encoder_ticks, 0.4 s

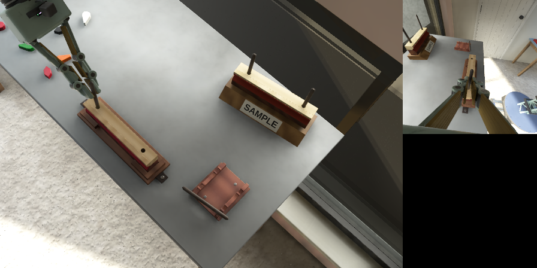R joints -25 52 88 -43 70 142, 824 136 147, 0 -71 -71, -100 0 0, 8. Torso joints 291. Camera 582 -393 1077, 34 25 -91, 69 -72 6
1761,2644,3046,1561,2840,3659,8,291

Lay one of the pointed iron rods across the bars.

1763,2656,3047,1560,2823,3667,0,291
